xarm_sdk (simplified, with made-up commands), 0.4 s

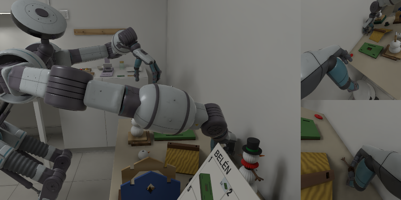R 921 -504 3, 2 1 -100, 86 52 3, 9, tips 24 36 133, 26 76 135, 8 55 84. L 681 -13 221, 0 0 -100, -86 51 0, 85, tips 21 -5 153, 34 -111 155, 9 -111 154. Base. Camera 549 -1213 522, 12 94 -33, 99 -13 -1
right.set_servo_cartesian([921.0, -504.0, 3.4, 178.5, 0.2, 121.1])
right.set_gripper_position(63)
right.move_thumb(23.8, 36.3, 132.9)
right.move_index(26.4, 76.3, 135.0)
right.move_middle(8.4, 54.8, 83.6)
left.set_servo_cartesian([681.1, -12.8, 220.9, 179.9, 0.2, -121.0])
left.set_gripper_position(608)
left.move_thumb(20.9, -5.1, 153.4)
left.move_index(34.1, -110.6, 154.6)
left.move_middle(9.2, -110.8, 154.3)
base.move(0.0, 0.0, 0.0)

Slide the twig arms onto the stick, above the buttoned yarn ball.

right.set_servo_cartesian([889.8, -478.5, 74.0, 178.2, -0.4, 119.9])
right.set_gripper_position(37)
right.move_thumb(23.9, 38.4, 132.2)
right.move_index(26.4, 73.8, 134.1)
right.move_middle(8.4, 54.8, 83.5)
left.set_servo_cartesian([680.8, -12.4, 221.4, 180.0, 0.2, -121.0])
left.set_gripper_position(609)
left.move_index(34.1, -110.8, 154.6)
left.move_middle(9.1, -111.0, 154.4)
base.move(0.1, 0.0, 0.0)
